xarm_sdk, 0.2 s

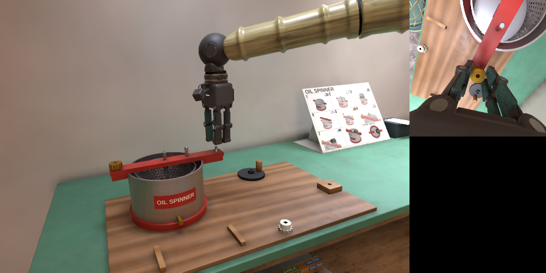R 877 -280 203, 0 0 -100, 100 -6 0, 29. Camera 300 163 410, 79 -54 -28, -58 -82 -5
arm.set_servo_cartesian([876.9, -279.9, 202.9, -180.0, 0.0, 86.4])
arm.set_gripper_position(220)

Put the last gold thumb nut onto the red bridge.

arm.set_servo_cartesian([874.7, -272.8, 202.5, -180.0, 0.0, 86.4])
arm.set_gripper_position(134)
